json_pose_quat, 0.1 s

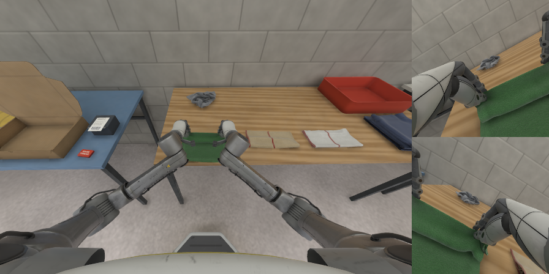R 660 -84 60, 44 15 -89, 90 -2 44, 1, tips 17 40 134, 27 55 136, 6 60 138, -12 53 132. L 660 104 61, 44 -14 -89, -90 -4 -44, 0, tips 17 -42 134, 25 -56 136, 7 -58 137, -11 -51 131. Base. Head 0 49. Camera 133 0 623, 66 0 -75, 0 -100 0
{"right": {"position": [0.660, -0.084, 0.060], "rotation": [0.107, 0.683, 0.690, 0.212], "gripper": 0.001, "thumb": [0.017, 0.040, 0.134], "index": [0.027, 0.055, 0.136], "middle": [0.006, 0.060, 0.138], "ring": [-0.012, 0.053, 0.132]}, "left": {"position": [0.660, 0.104, 0.061], "rotation": [0.108, -0.688, 0.686, -0.210], "gripper": 0.000, "thumb": [0.017, -0.042, 0.134], "index": [0.025, -0.056, 0.136], "middle": [0.007, -0.058, 0.137], "ring": [-0.011, -0.051, 0.131]}, "base": [0.000, 0.000, 0.000], "head": [0.001, 0.848]}

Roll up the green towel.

{"right": {"position": [0.668, -0.085, 0.061], "rotation": [0.157, 0.674, 0.672, 0.264], "gripper": 0.000, "thumb": [0.022, 0.077, 0.116], "index": [0.019, 0.033, 0.126], "middle": [0.005, 0.044, 0.129], "ring": [-0.011, 0.051, 0.131]}, "left": {"position": [0.668, 0.105, 0.062], "rotation": [0.160, -0.681, 0.666, -0.260], "thumb": [0.022, -0.077, 0.116], "index": [0.020, -0.035, 0.126], "middle": [0.006, -0.045, 0.130]}}
